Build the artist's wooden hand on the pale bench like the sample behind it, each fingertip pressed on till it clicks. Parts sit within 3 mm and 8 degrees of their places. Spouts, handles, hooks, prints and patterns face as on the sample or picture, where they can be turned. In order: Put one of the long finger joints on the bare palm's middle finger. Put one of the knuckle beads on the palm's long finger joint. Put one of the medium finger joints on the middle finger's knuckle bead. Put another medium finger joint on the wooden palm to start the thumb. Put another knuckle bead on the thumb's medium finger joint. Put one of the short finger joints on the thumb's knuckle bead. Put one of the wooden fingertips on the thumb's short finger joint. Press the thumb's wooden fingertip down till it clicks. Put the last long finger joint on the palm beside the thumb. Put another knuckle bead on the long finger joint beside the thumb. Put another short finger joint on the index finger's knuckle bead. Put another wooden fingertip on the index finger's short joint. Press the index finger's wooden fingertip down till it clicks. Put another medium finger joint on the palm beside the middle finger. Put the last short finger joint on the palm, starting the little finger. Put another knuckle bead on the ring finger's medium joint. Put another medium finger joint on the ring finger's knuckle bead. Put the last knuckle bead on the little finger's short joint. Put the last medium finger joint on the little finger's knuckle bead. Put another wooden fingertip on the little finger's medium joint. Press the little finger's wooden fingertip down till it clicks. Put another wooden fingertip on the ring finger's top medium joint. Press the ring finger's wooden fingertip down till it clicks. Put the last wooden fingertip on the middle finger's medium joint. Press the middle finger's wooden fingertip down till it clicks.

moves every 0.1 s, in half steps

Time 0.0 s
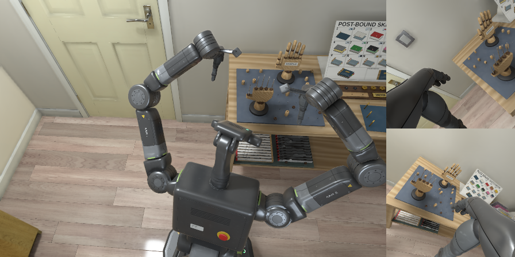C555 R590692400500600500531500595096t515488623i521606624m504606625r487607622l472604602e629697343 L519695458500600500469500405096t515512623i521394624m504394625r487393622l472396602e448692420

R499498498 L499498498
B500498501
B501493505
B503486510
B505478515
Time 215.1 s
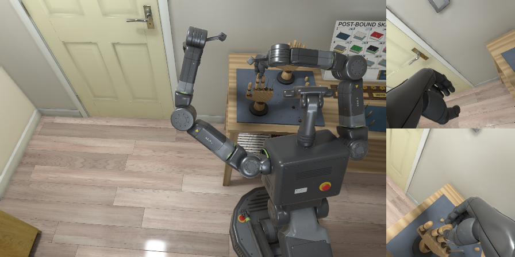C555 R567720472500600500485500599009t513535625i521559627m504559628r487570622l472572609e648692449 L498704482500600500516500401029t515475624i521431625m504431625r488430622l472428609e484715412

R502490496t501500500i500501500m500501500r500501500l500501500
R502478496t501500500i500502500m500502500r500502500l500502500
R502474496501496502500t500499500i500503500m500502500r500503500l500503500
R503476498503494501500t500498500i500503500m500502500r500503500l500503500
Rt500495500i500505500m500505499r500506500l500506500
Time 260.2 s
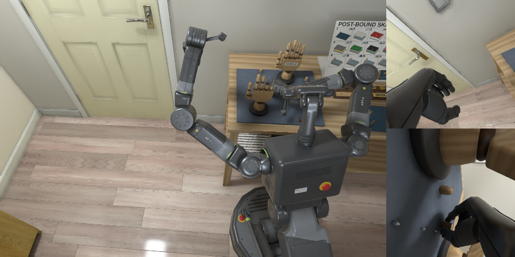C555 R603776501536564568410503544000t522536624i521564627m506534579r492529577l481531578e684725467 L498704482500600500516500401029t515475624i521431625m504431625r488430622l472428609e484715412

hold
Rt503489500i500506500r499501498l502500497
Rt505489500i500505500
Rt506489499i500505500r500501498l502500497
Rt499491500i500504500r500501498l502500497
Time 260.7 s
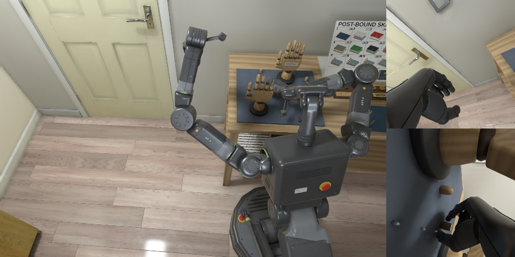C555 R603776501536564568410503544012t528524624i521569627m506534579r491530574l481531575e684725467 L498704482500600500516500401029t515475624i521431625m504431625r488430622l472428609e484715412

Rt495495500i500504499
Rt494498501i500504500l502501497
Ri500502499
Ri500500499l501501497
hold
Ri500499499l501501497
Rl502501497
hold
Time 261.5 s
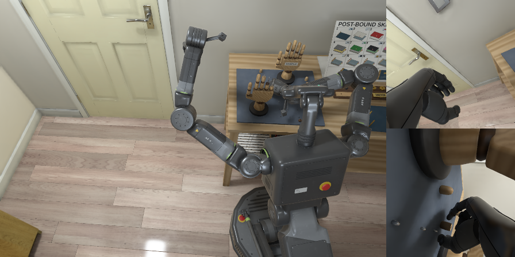C555 R603776501536564568410503544016t522521625i521571625m506534579r491531573l481532569e684725467 L498704482500600500516500401029t515475624i521431625m504431625r488430622l472428609e484715412

R502496499
R502482499l501500499
R502464499
R501448497
R502442496
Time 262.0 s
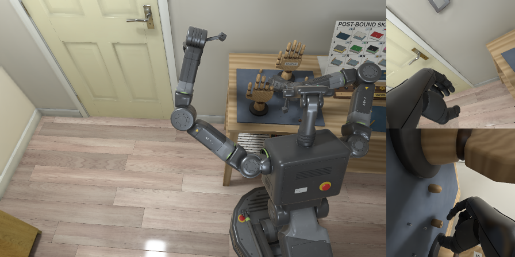C555 R603769501536564568410503544016t522521625i521571625m506534579r491531573l481532568e684722465 L498704482500600500516500401029t515475624i521431625m504431625r488430622l472428609e484715412

R503444498
R502454499
R502472499
hold
hold
hold
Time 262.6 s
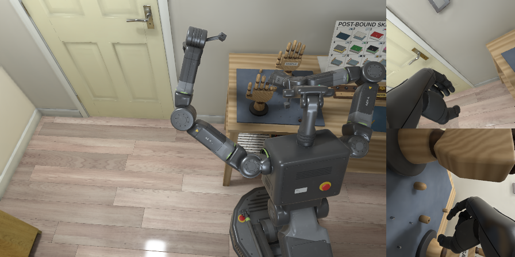C555 R603761501536564568410503544016t522521625i521571625m506534579r491531573l481532568e685718463 L498704482500600500516500401029t515475624i521431625m504431625r488430622l472428609e484715412

R502490499497500502500t494502499m499520537r497519538l497514529
R502482499493502504500t494508499i500497500m498535547r496539549l491539541
R501484502487508509500t495502500i500499501
R501494502480512510500t498504499i500498500m499519512
R501506502475514513500t499499500m500506502
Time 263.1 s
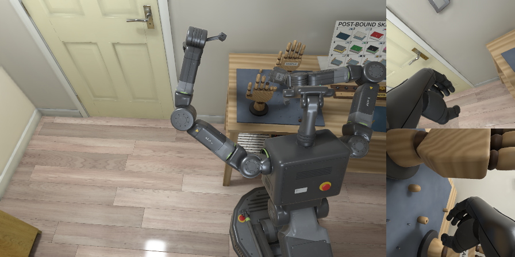C555 R603760501535570562412503547028t516525624i521570626m504566625r488567621l473568609e686717463 L498704482500600500516500401029t515475624i521431625m504431625r488430622l472428609e484715412

R502512503473516517500r500501500l500502500
R503514505471518521500m500501500
R505512504471516521500
R504508502474516522500
R504508502474516522500
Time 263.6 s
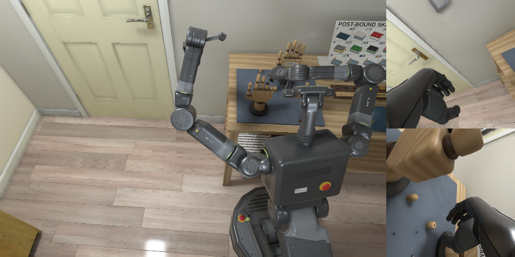C555 R603764502528589535420502559029t515525624i521568625m504569625r487569622l472572609e688722464 L498704482500600500516500401029t515475624i521431625m504431625r488430622l472428609e484715412

R502506503475518523500
R505504504475518523500
R505502504476516525500
R505502504476516525500
R506504501477514524500
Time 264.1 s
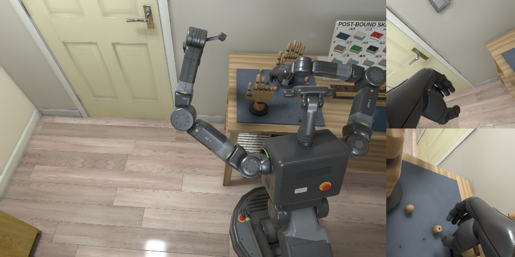C555 R603766502512599511429501571029t515525624i521568625m504569625r487569622l472572609e692727464 L498704482500600500516500401029t515475624i521431625m504431625r488430622l472428609e484715412

R504508502481512522500e518520498
R503514501486510516500e513516499
R502518499494506509500
R503514498498502504500
hold
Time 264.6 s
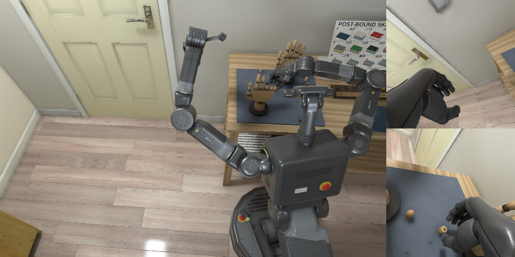C555 R603770502500600500434500575029t515525624i521568625m504569625r487569622l472572609e695731464 L498704482500600500516500401029t515475624i521431625m504431625r488430622l472428609e484715412

R502498499
hold
R501500497
R502512499
R503524501
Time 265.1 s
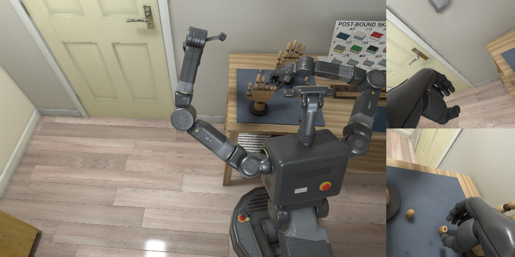C555 R603771502500600500434500575029t515525624i521568625m504569625r487569622l472572609e695732464 L498704482500600500516500401029t515475624i521431625m504431625r488430622l472428609e484715412

R503532501
R502530499
R501518497
hold
hold
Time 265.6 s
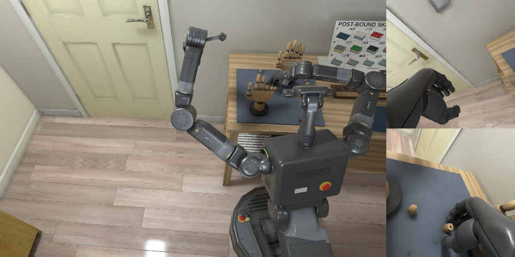C555 R603777502500600500434500575029t515525624i521568625m504569625r487569622l472572609e696735465 L499704482500600500516500401029t515475624i521431625m504431625r488430622l472428609e484715412

Rt501506500i500496500m500496500
Rt500507501i501496501m500496501
R502498499t500507501m500496501
Rt501508500i500496500m500496501
Rt501505499i500496500m500496500
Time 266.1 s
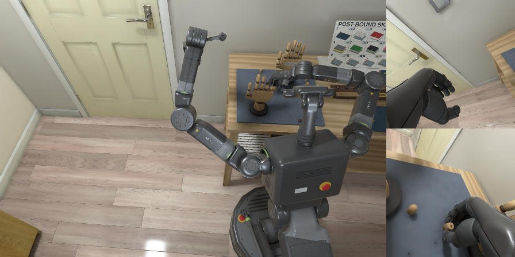C555 R603777502500600500434500575014t516534625i521563626m504563627r487569622l472572609e696735465 L499704482500600500516500401029t515475624i521431625m504431625r488430622l472428609e484715412

Ri500496500m500495500
Rt500502500i500496500m500495499
Rt500505499m500495499
Rt500508498i499496500m500495499
Rt500510497m500495499
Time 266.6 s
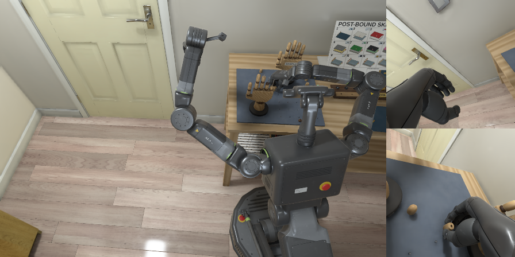C555 R603777502500600500434500575010t516535625i521561627m504559627r487569622l472572609e696735465 L499704482500600500516500401029t515475624i521431625m504431625r488430622l472428609e484715412

Rt500511497m500494499
Rt499512496i499494498
hold
hold
hold
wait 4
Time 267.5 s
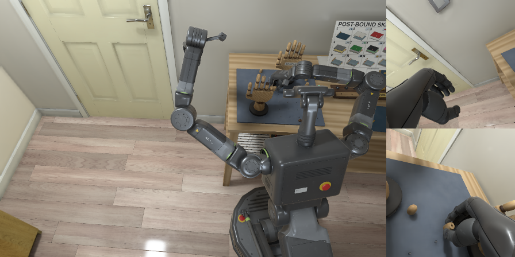C555 R603776502500600500434500575008t515537624i521561627m503559628r487569622l472572609e696735465 L498704482500600500516500401029t515475624i521431625m504431625r488430622l472428609e484715412

R502490499
R501478497
R501456497
R500438493500504500500
R496414486500508500500e482454495
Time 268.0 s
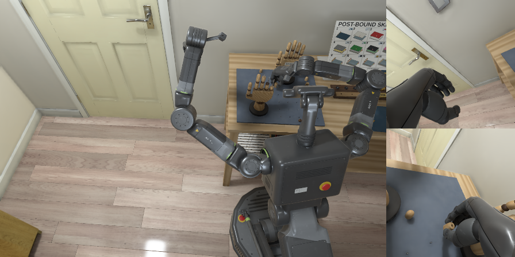C555 R602767501500600500436500577008t515537624i521561627m503559628r487569622l472572609e695731464 L499704482500600500516500401029t515475624i521431625m504431625r488430622l472428609e484715412

R489396476500514500500e477442494
R482388464500522500500e466430488
R478392455500530500500
R473396446500534500500
R472398445500536500500
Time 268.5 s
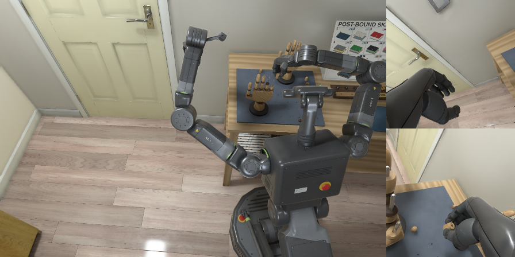C555 R597740491500600500455500589008t515537624i521561627m503559628r487569622l472572609e686714461 L498704482500600500516500401029t515475624i521431625m504431625r488430622l472428609e484715412

R468400442500536500500
R464402440500538500500
R456408438500538500500e418422458
R448420438500538500500
R449440443500534500500
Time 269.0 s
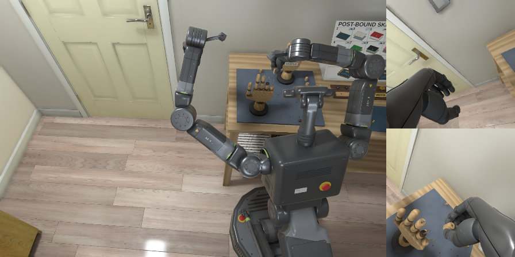C555 R585718476500600500487500599008t515537624i521561627m503559628r487569622l472572609e667694451 L498704482500600500516500401029t515475624i521431625m504431625r488430622l472428609e484715412

R453462452500528500500
R468484468500518500500
R484502482500510500500
hold
hold
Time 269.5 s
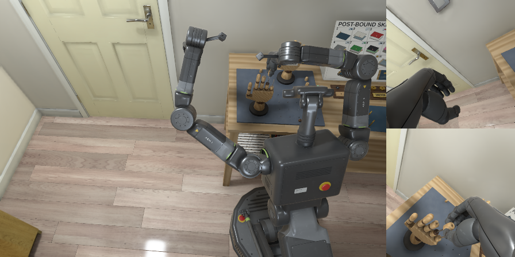C555 R579716471500600500499500600008t515537624i521561627m503559628r487569622l472572609e656689446 L499704482500600500516500401029t515475624i521431625m504431625r488430622l472428609e484715412

hold
hold
R502504496506500498500
R504508495511500498500
R504510495509500499500
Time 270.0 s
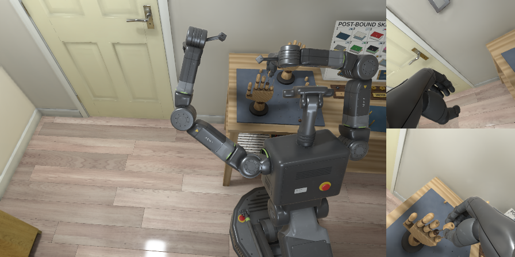C555 R579717470501600504499496600008t515537624i521561627m503559628r487569622l472572609e656689446 L498704482500600500516500401029t515475624i521431625m504431625r488430622l472428609e484715412

R503508498
R502510499
R502508499
R502504499
hold
hold
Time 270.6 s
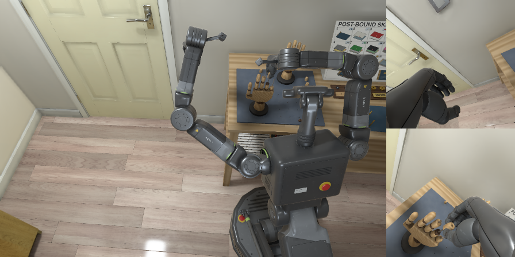C555 R579719470501600505499495600008t515537624i521561627m503559628r487569622l472572609e657689446 L498704482500600500516500401029t515475624i521431625m504431625r488430622l472428609e484715412

R503516498
R502532496
R503540498
R502536499
R502522499
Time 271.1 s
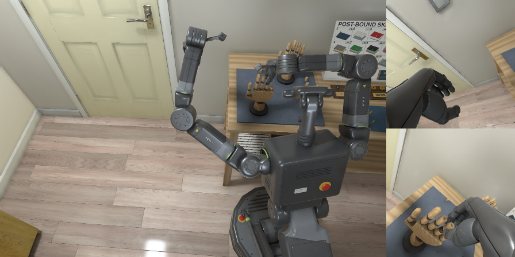C555 R579726470501600505499495600008t515537624i521561627m503559628r487569622l472572609e657691449 L498704482500600500516500401029t515475624i521431625m504431625r488430622l472428609e484715412

hold
hold
Rt498500500i500495499m501496499
R503496498t499500500i500498500m500499500
R503488498t501500500i500501500m500501500
